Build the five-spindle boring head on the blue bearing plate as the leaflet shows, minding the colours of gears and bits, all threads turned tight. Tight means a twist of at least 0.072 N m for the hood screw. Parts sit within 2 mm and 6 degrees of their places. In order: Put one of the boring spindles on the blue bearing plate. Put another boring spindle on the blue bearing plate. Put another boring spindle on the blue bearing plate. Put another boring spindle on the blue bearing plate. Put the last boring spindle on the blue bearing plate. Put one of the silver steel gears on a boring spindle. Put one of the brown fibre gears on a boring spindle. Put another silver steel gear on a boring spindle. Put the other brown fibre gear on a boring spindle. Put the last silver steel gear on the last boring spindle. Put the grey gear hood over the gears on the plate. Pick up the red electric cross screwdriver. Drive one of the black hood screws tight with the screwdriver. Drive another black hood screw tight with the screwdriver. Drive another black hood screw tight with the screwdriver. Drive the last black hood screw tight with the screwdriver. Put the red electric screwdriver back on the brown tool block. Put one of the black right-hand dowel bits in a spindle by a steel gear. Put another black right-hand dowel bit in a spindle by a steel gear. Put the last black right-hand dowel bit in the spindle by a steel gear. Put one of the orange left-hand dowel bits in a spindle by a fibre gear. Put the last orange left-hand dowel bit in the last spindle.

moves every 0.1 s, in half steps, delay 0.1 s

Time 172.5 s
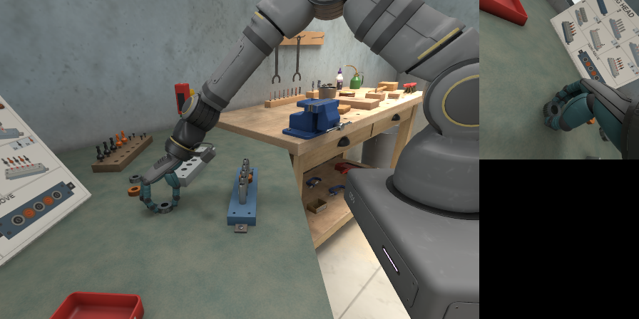C523 R453573363500600501406500466026t513518605i520557606m506557606e535475364

Rt500506499
Ri500497499
hold
hold
R500492500t500507499
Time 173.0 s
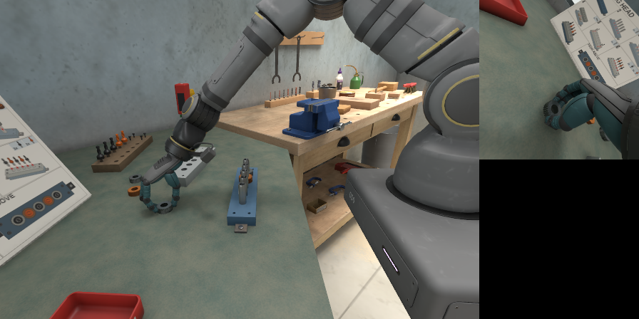C523 R453573363500600501406500466026t513519605i520558605m506557605e535475364

R500484500
R508472503
R522464506m500496499
R551454514500504500500
R577446520500510500500
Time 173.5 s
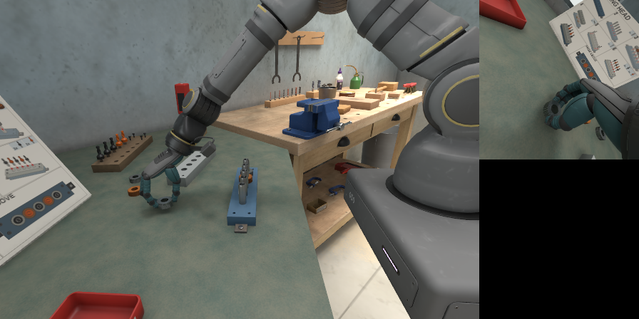C523 R454570363500600501406500466026t513519605i520558605m506557606e537472363

R607442529499514498500t500508498i499496499
R624440533499516498500e602430465
R636440535499516498500e606434448
R634442536500516500500e599444431
R621452532499514498500
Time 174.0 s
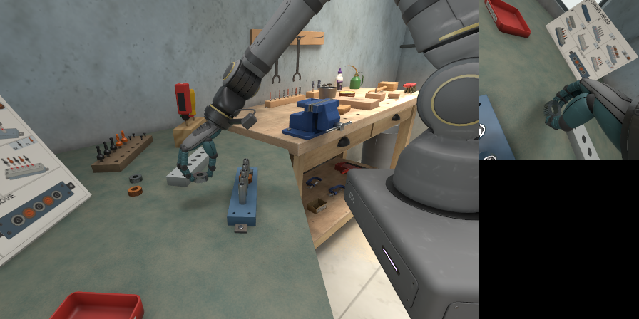C523 R474558368500600501404500474025t513519604i520558605m506557606e556458357

R602466527499514498500
R570488519
R544504512
hold
hold
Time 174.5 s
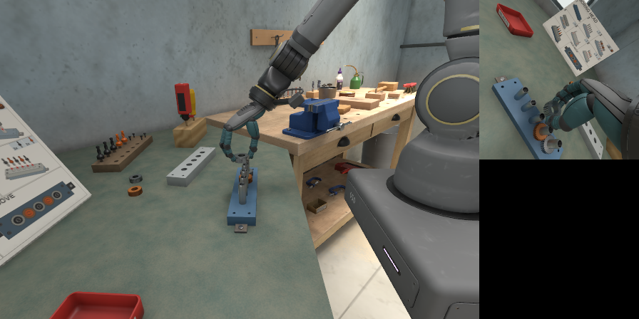C523 R497551374500600501401500483025t513519604i520557605m506557606e569452346

hold
R500500500
hold
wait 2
R500506500
R502514499
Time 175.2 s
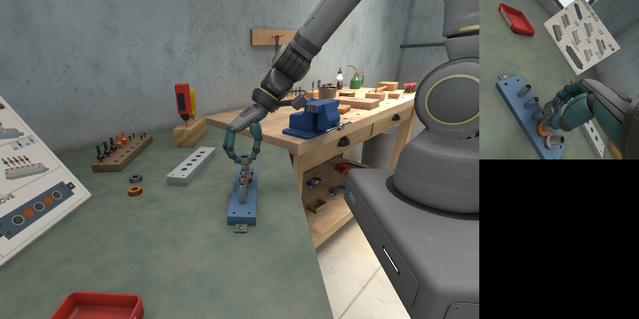C523 R498552374500600501401500483025t513519604i520557605m506557606e569452346

R504520498
R504520498
R500516500
R494514502
R493512505
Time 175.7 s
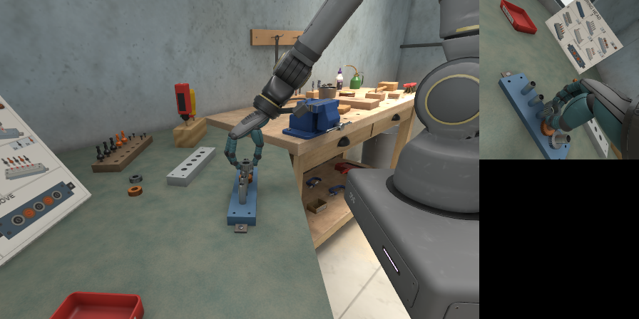C523 R499555374500600501401500483025t513519604i520557605m506557606e568452348

R493510503
R494508502
R498506501
R500506500
R501506502
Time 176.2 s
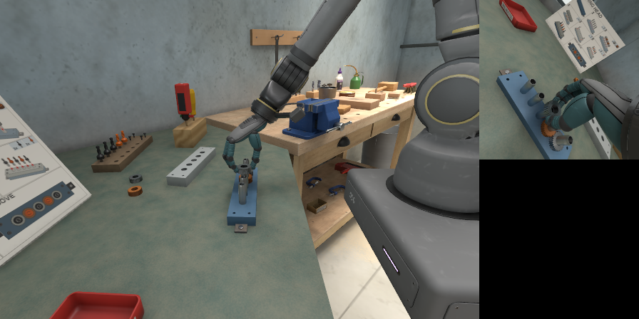C523 R498558375500600501401500483025t513519604i520557605m506557606e566453351

R500504500
hold
R500500500
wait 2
R498504501
R500512500
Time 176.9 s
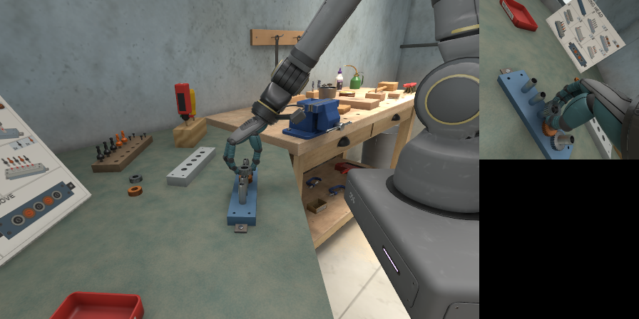C523 R498558374500600501401500483025t513519604i520558605m506557606e566453351

R500522500
R500530500
R498536501
R498536501
R500530500
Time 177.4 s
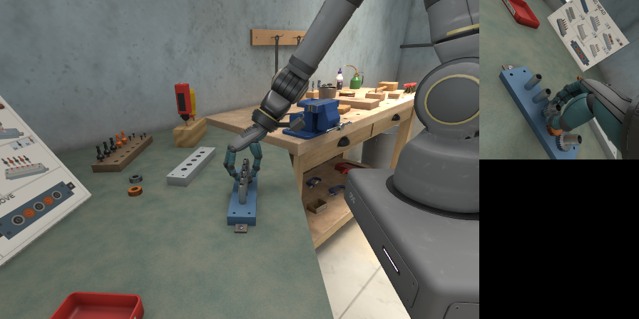C523 R498562374500600501401500483025t513519604i520558605m506557606e564455355

R500520500
R500510500
hold
hold
R500500500t499508499i500497500m499495498
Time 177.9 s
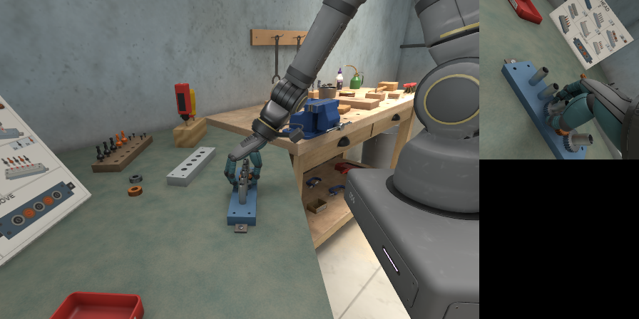C523 R498568374500600501401500483025t513519604i520558605m506557606e562457359

hold
hold
Rt500506499m500497499
Rt500502500i500499500m500499500
Rt500499500i500501500m500501500
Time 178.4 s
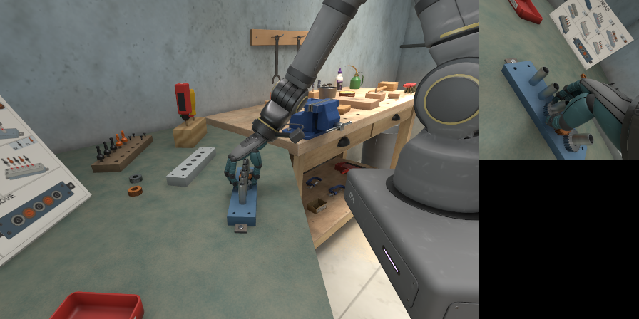C523 R498568374500600501401500483025t512520605i520558606m505556605e562457359

Rt500498500i500502500m500501500
Rt500498500i500502500m500502500
Rt500498500i500503500m500503500
Rt501495500i500505500m500507500
Rt501494500i500507500m500509500
hold
